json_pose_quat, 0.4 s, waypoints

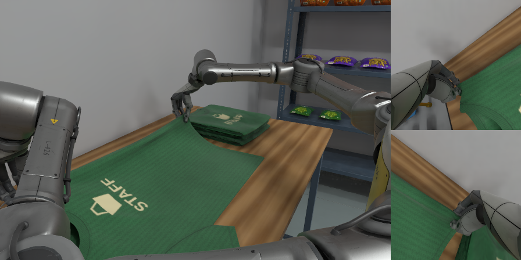R 768 -339 102, -13 0 -99, 99 0 -13, 0, tips 18 44 133, 24 61 135, 6 61 134, -11 56 131. L 771 287 111, -12 0 -99, -99 0 12, 0, tips 19 -53 131, 27 -63 136, 6 -59 135, -11 -55 131. Base. Camera 164 565 475, 49 -80 -36, -85 -52 0
{"right": {"position": [0.768, -0.339, 0.102], "rotation": [0.045, -0.704, -0.707, 0.044], "gripper": 0.000, "thumb": [0.018, 0.044, 0.133], "index": [0.024, 0.061, 0.135], "middle": [0.006, 0.061, 0.134], "ring": [-0.011, 0.056, 0.131]}, "left": {"position": [0.771, 0.287, 0.111], "rotation": [0.045, 0.706, -0.705, -0.043], "gripper": 0.000, "thumb": [0.019, -0.053, 0.131], "index": [0.027, -0.063, 0.136], "middle": [0.006, -0.059, 0.135], "ring": [-0.011, -0.055, 0.131]}, "base": [0.000, 0.000, 0.000]}

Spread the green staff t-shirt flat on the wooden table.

{"right": {"position": [0.792, -0.339, 0.074], "rotation": [0.063, -0.703, -0.706, 0.064], "thumb": [0.019, 0.057, 0.128], "index": [0.023, 0.051, 0.131], "middle": [0.006, 0.058, 0.133]}, "left": {"position": [0.798, 0.287, 0.083], "rotation": [0.061, 0.705, -0.704, -0.061], "thumb": [0.022, -0.080, 0.115], "index": [0.021, -0.039, 0.126], "middle": [0.006, -0.049, 0.129]}}
